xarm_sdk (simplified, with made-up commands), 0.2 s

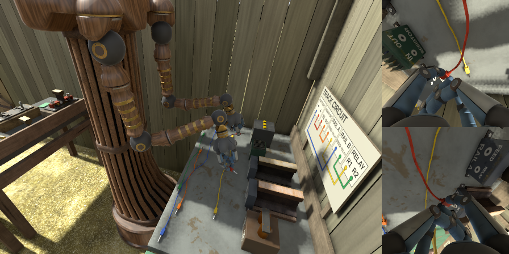R 609 -90 120, 36 -23 -91, 77 -48 43, 0, tips 0 35 115, 14 0 179, 0 -8 139, -15 0 179. L 621 284 103, 39 16 -91, -85 -33 -42, 0, tips 0 -35 114, 15 0 179, 0 8 139, -14 0 179. Base. Camera 594 -861 860, -22 80 -55, 96 29 4
right.set_servo_cartesian([609.2, -89.5, 119.6, 154.8, 0.2, 58.2])
right.set_gripper_position(0)
right.move_thumb(0.0, 34.6, 114.5)
right.move_index(14.0, 0.1, 178.8)
right.move_middle(0.3, -7.8, 139.3)
right.move_ring(-14.9, 0.0, 179.0)
left.set_servo_cartesian([621.0, 283.9, 102.6, -155.0, 0.2, -68.8])
left.set_gripper_position(0)
left.move_thumb(0.0, -34.6, 114.4)
left.move_index(14.7, -0.1, 179.4)
left.move_middle(0.3, 7.8, 139.1)
left.move_ring(-14.3, 0.1, 179.1)
base.move(0.0, 0.0, 0.0)

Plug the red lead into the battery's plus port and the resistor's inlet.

right.set_servo_cartesian([609.4, -41.3, 118.7, 154.9, 0.3, 66.8])
right.move_thumb(0.0, 34.1, 119.9)
right.move_index(4.5, 0.1, 173.4)
right.move_middle(0.0, -14.4, 128.9)
right.move_ring(-5.9, 0.1, 174.3)
left.set_servo_cartesian([627.9, 321.6, 90.0, -154.7, 0.1, -77.8])
left.move_thumb(0.0, -34.0, 119.9)
left.move_index(4.8, -0.1, 174.3)
left.move_middle(0.0, 13.7, 129.2)
left.move_ring(-3.7, 0.8, 173.5)
